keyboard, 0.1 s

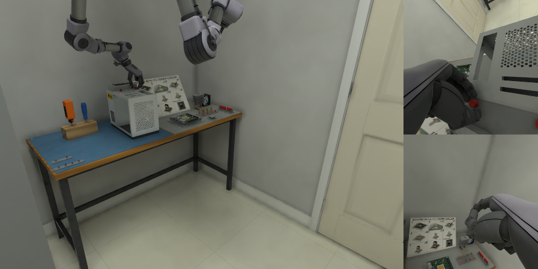R 33 22 1319, -43 79 43, 2 -47 88, 0, tips 33 78 95, 26 110 121, 5 40 64, -11 38 58, -27 36 55. L -421 331 1585, -12 98 13, -99 -13 8, 20, tips 15 -29 124, 22 -64 125, 5 -64 125, -11 -40 66, -27 -38 59. Base. Camera 1353, 0 38 92, 100 -1 0

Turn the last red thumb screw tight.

L> d1 i1 q12 l1
